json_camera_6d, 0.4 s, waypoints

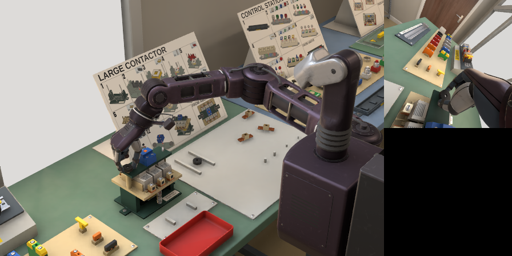R -162 97 1472, 1 85 53, -86 28 -43, 9, tips 15 24 104, 13 55 105, 6 37 55, -8 33 51, -18 33 45. Base. Camera 979, -1 -85 -52
{"arm": {"position": [-0.162, 0.097, 1.472], "rotation": [0.518, 0.448, -0.729, -0.855, 0.285, -0.433], "gripper": 0.009, "thumb": [0.015, 0.024, 0.104], "index": [0.013, 0.055, 0.105], "middle": [0.006, 0.037, 0.055], "ring": [-0.008, 0.033, 0.051], "little": [-0.018, 0.033, 0.045]}, "base": [0.000, 0.000, 0.000]}

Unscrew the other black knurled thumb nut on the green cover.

{"arm": {"position": [-0.163, 0.097, 1.471], "rotation": [0.782, 0.321, -0.534, -0.623, 0.417, -0.662], "gripper": 0.000, "thumb": [0.015, 0.028, 0.103], "index": [0.014, 0.051, 0.104], "middle": [0.006, 0.037, 0.054], "ring": [-0.008, 0.033, 0.050], "little": [-0.018, 0.034, 0.045]}, "base": [0.000, 0.000, 0.000]}
